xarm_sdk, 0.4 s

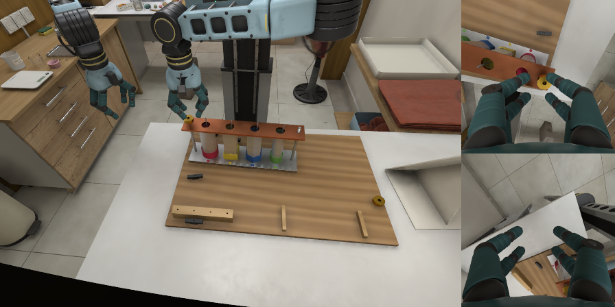R 336 -330 194, -1 0 -100, -91 41 1, 45, tips 19 -31 131, 19 31 131, -19 30 131, -19 -30 131. L 336 -110 203, 2 0 -100, 28 -96 0, 23, tips 19 20 131, 19 -20 131, -19 -20 131, -19 20 131. Base. Camera 816 97 608, -63 -14 -76, -16 99 -4
right.set_servo_cartesian([336.0, -329.6, 193.6, 179.6, -0.3, -113.9])
right.set_gripper_position(345)
right.move_thumb(18.9, -30.8, 130.9)
right.move_index(18.6, 30.7, 130.8)
right.move_middle(-18.6, 30.4, 130.8)
right.move_ring(-18.6, -30.4, 130.9)
left.set_servo_cartesian([336.3, -110.0, 202.7, 179.9, -0.9, 16.1])
left.set_gripper_position(177)
left.move_thumb(18.8, 19.6, 131.2)
left.move_index(18.6, -19.8, 131.3)
left.move_middle(-18.6, -19.6, 131.4)
left.move_ring(-18.6, 19.7, 131.1)
base.move(0.0, 0.0, 0.0)

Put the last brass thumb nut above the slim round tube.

right.set_servo_cartesian([336.3, -328.4, 194.0, 179.6, -0.4, -113.9])
right.set_gripper_position(343)
right.move_thumb(18.9, -31.4, 130.9)
right.move_index(18.6, 30.4, 130.8)
right.move_middle(-18.6, 31.4, 130.9)
right.move_ring(-18.6, -30.8, 131.0)
left.set_servo_cartesian([358.9, -1.8, 202.7, 180.2, -0.6, 18.7])
left.set_gripper_position(178)
left.move_thumb(18.8, 19.8, 131.5)
left.move_index(18.6, -19.7, 131.3)
left.move_middle(-18.6, -19.5, 131.5)
left.move_ring(-18.6, 20.1, 131.3)
base.move(-0.1, 0.1, 0.0)
